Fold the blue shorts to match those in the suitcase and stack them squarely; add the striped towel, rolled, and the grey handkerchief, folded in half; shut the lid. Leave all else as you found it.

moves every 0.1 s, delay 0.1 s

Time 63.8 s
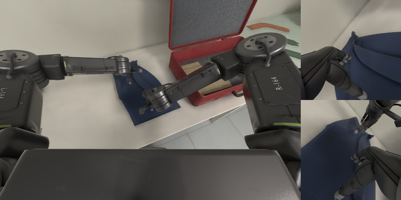C560 R498626317503600501456500590081t513492604i518587605m503587605r489587602l477586586e575548311 L468625361499600501519501402081t513509604i518413605m503412605r490413602l477416588e411554302 E500560

R499520498 L502521498
L502513499
R500506499
hold
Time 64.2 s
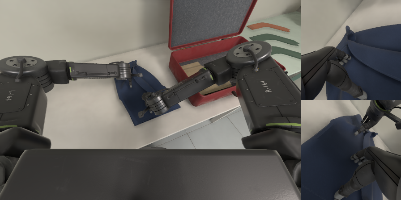C560 R497632317503600502456500590081t513492604i518587605m503587605r489587602l477586586e572554311 L468632360500600500520500402081t513509604i518413605m503412605r490413602l477416588e411559302 E500560

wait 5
R501499500 L501499499
R502499500 L502499499
hold
hold
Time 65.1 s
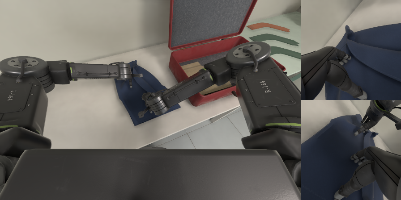C560 R497632317503600502456500590081t513492604i518587605m503587605r489587602l477586586e572554311 L468632360500600500520500402081t513509604i518413605m503412605r490413602l477416588e412559302 E500560

hold
hold
R503500500 L503499501
R507500501 L506499503
R512499503e509493498 L511499505
